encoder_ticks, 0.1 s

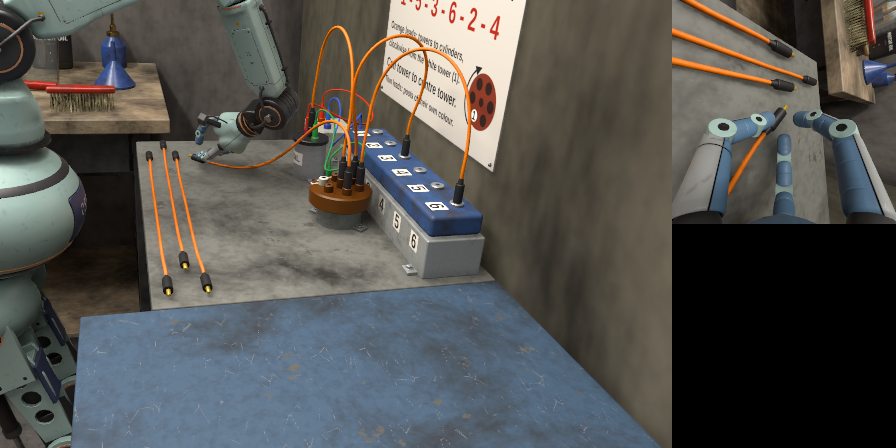R joints -11 55 98 51 68 -98, 367 258 36, -52 63 -57, 48 77 42, 25, tips 0 -20 146, 18 10 146, -17 10 146. Torso joints 322. Base. Camera 192 -1217 552, 30 86 -42, 95 -29 8
1924,2671,3163,2623,2817,934,25,0,-20,146,18,10,146,-17,10,146,322,0,0,2048

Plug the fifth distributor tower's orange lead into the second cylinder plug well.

1917,2686,3162,2633,2810,926,25,0,-21,146,18,11,146,-18,10,147,322,0,0,2048
